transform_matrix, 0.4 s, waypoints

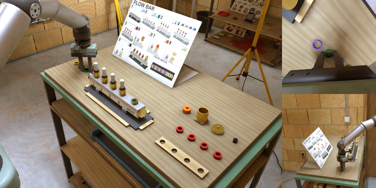R 606 292 38, 0 0 -100, -73 69 0, 27. Base. Camera 84 -653 668, 55 59 -59, 74 -67 2
matrix: -0.687 -0.727 -0.001 0.606 -0.727 0.687 -0.001 0.292 0.002 0.000 -1.000 0.038; gripper: 0.027
base: 0.000 0.000 0.000

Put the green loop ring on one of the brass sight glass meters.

matrix: -0.687 -0.727 -0.001 0.605 -0.727 0.687 -0.001 0.290 0.001 0.000 -1.000 0.062; gripper: 0.017
